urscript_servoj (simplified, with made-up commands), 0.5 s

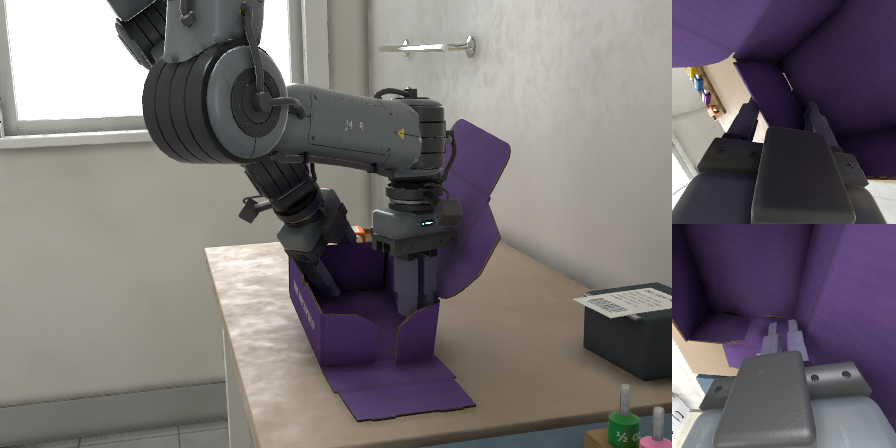R joints -15 6 -8 100 -32 -84 -39, 318 -183 866, 0 0 -100, 98 -17 0, 14. L joints 41 15 -110 88 -6 -79 34, 365 12 867, 60 11 -79, -78 -17 -61, 64. Torso joints 631. Base. Camera -390 -854 1182, 64 74 -21, 75 -66 -3
right: servoj([-0.2572, 0.0970, -0.1436, 1.7512, -0.5515, -1.4706, -0.6828])
right: rq_move(217)
left: servoj([0.7164, 0.2551, -1.9127, 1.5322, -0.0962, -1.3712, 0.5923])
left: rq_move(82)
set_torso([0.631])
set_base([0.000, 0.000, 0.0000])

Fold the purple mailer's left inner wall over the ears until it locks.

right: servoj([-0.2484, 0.1118, -0.2387, 1.7323, -0.4548, -1.4608, -0.5719])
right: rq_move(216)
left: servoj([0.5087, 0.3235, -1.4916, 1.4655, -0.4100, -1.1561, 0.9270])
left: rq_move(128)
set_base([0.000, 0.000, -0.0001])
